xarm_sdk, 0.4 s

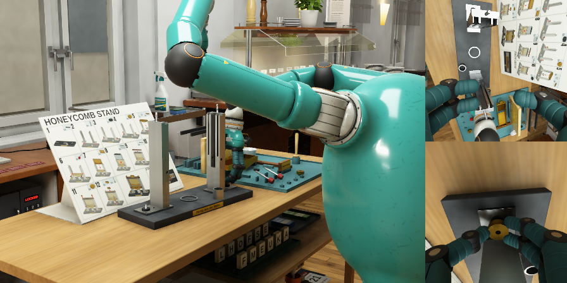R 461 149 54, -3 21 -98, -100 -10 1, 16, tips 0 -16 143, 12 18 146, -12 16 146. L 428 321 364, 31 -1 -95, 94 12 31, 38, tips 0 28 129, 12 -27 131, -12 -27 131. Base. Camera -744 1210 480, 75 -63 -19, -64 -77 0
right.set_servo_cartesian([461.0, 148.8, 54.4, 179.5, 12.2, -84.6])
right.set_gripper_position(109)
right.move_thumb(0.0, -16.1, 143.2)
right.move_index(11.5, 18.1, 145.7)
right.move_middle(-11.5, 16.2, 145.5)
left.set_servo_cartesian([428.0, 321.2, 364.1, 162.0, 2.8, 96.1])
left.set_gripper_position(258)
left.move_thumb(0.0, 28.5, 129.4)
left.move_index(11.5, -27.0, 130.6)
left.move_middle(-11.5, -26.8, 130.7)
base.move(0.0, 0.0, 0.0)

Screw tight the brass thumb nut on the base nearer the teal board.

right.set_servo_cartesian([460.0, 147.9, 54.8, 173.9, 10.7, -111.4])
right.set_gripper_position(150)
right.move_thumb(0.0, -19.4, 143.9)
right.move_index(11.5, 20.1, 145.6)
right.move_middle(-11.5, 18.2, 145.4)
left.set_servo_cartesian([427.7, 321.3, 364.4, 162.0, 2.8, 96.1])
left.set_gripper_position(257)
left.move_thumb(0.0, 28.4, 129.4)
left.move_index(11.5, -27.1, 130.5)
left.move_middle(-11.5, -26.9, 130.6)
base.move(0.0, -0.1, 0.0)
